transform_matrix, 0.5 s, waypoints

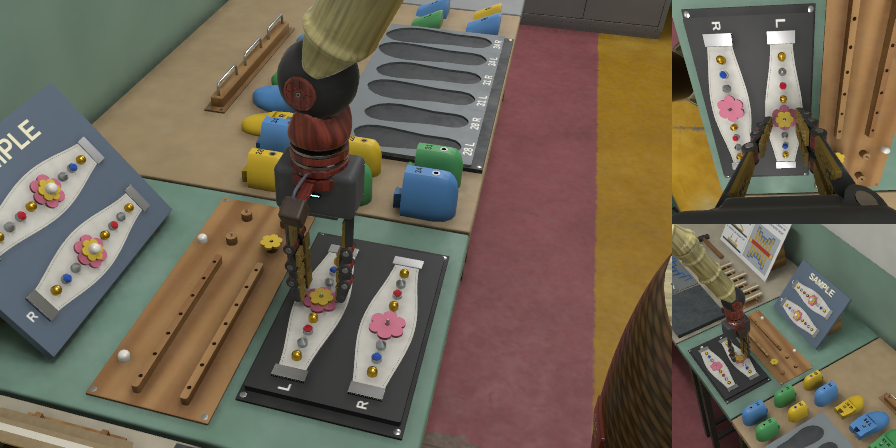R 534 -112 46, 0 0 -100, 100 -4 0, 38. Camera 362 523 651, 19 -77 -62, -97 -23 0
matrix: 0.042 0.999 0.000 0.534 0.999 -0.042 0.000 -0.112 0.000 0.000 -1.000 0.046; gripper: 0.038

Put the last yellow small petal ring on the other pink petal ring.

matrix: -0.081 0.997 0.006 0.558 0.997 0.081 0.001 -0.134 0.000 0.006 -1.000 0.067
